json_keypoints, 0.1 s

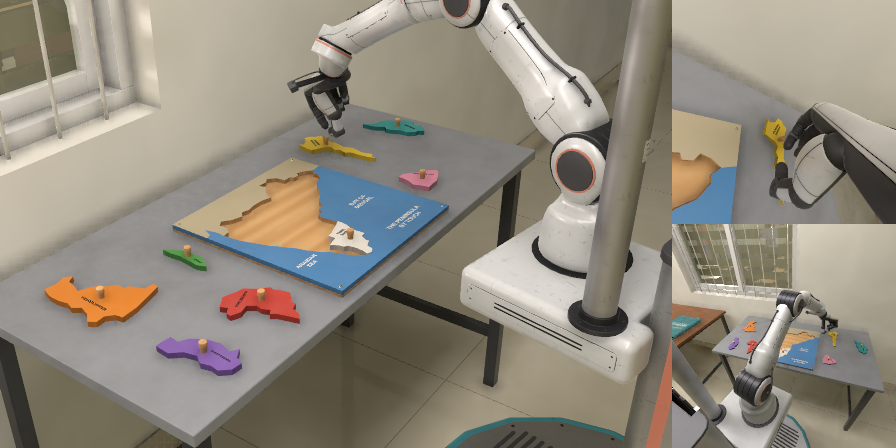R 820 -129 83, -10 -23 -97, 93 -36 -1, 14, tips 24 42 154, 25 92 156, 9 62 105, -14 57 94, -30 55 84. Base. Camera -514 1162 870, 62 -61 -49, -70 -71 -1
{"arm": {"points": [832.1, -101.8, 199.0, 804.3, -123.1, 83.0, 835.6, -135.1, 82.6], "thumb": [24.1, 41.8, 154.5], "index": [24.6, 91.8, 156.1], "middle": [8.7, 61.5, 105.1], "ring": [-14.0, 57.1, 93.8], "little": [-30.3, 55.5, 84.4]}, "base": [0.0, 0.0, 0.000]}

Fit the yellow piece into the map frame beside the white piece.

{"arm": {"points": [869.4, -123.4, 192.8, 844.8, -156.3, 78.9, 877.4, -164.2, 79.0], "thumb": [24.2, 41.0, 154.5], "index": [24.5, 91.5, 156.0], "middle": [8.3, 61.7, 104.7], "ring": [-14.1, 57.1, 93.7], "little": [-30.3, 55.9, 84.0]}}
